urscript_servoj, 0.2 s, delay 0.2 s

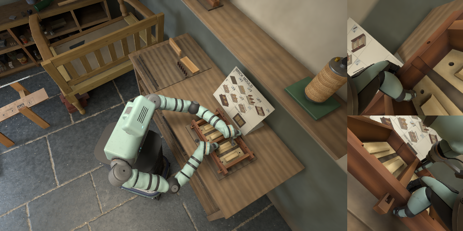R joints 74 8 -51 75 63 -83 50, 541 147 53, 0 0 -100, 72 70 0, 38, tips 13 12 105, 18 63 105, 3 63 105. L joints 66 38 -36 70 58 -111 109, 677 278 55, 1 0 -100, -72 -70 0, 36, tips 13 -16 105, 17 -64 106, 3 -64 106. Torso joints 192. Base. Camera 435 -404 1388, -15 47 -87, 96 29 0
servoj([1.2941, 0.1336, -0.8817, 1.3152, 1.0958, -1.4533, 0.8697]) # right
rq_move(135) # right
set_thumb([0.013, 0.012, 0.105]) # right
set_index([0.018, 0.063, 0.105]) # right
set_middle([0.003, 0.063, 0.105]) # right
servoj([1.1479, 0.6547, -0.6255, 1.2273, 1.0101, -1.9301, 1.8977]) # left
rq_move(141) # left
set_thumb([0.013, -0.016, 0.105]) # left
set_index([0.017, -0.064, 0.106]) # left
set_middle([0.003, -0.064, 0.106]) # left
set_torso([0.192])
set_base([0.000, 0.000, 0.0000])

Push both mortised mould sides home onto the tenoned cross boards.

servoj([1.2785, 0.1522, -0.8830, 1.3595, 1.1004, -1.4755, 0.8905]) # right
rq_move(174) # right
set_thumb([0.013, 0.025, 0.103]) # right
set_index([0.019, 0.063, 0.105]) # right
servoj([1.1566, 0.6533, -0.6271, 1.2006, 1.0042, -1.9079, 1.8763]) # left
rq_move(161) # left
set_index([0.017, -0.058, 0.105]) # left
set_middle([0.004, -0.058, 0.104]) # left
